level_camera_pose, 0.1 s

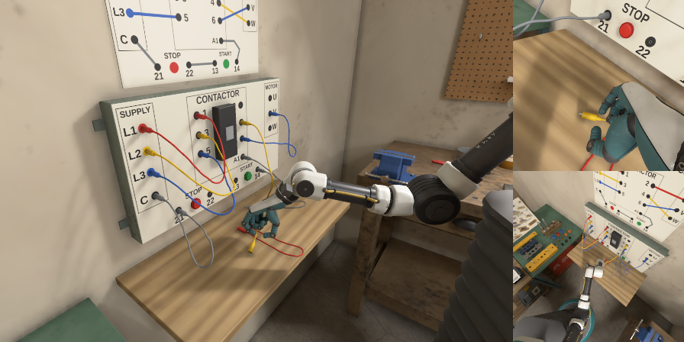R 1 505 658, -11 95 -28, -93 0 36, 11, tips 17 28 107, 17 65 107, 7 43 74, -10 40 66, -21 39 59. Base. Camera 549, -1 41 91, 100 2 0
R500626414489595472407500536011t500500500i500500500m500500500r500500500l500500500 B500500500

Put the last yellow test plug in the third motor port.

R500627414490595472406500535011t501500500i500499500
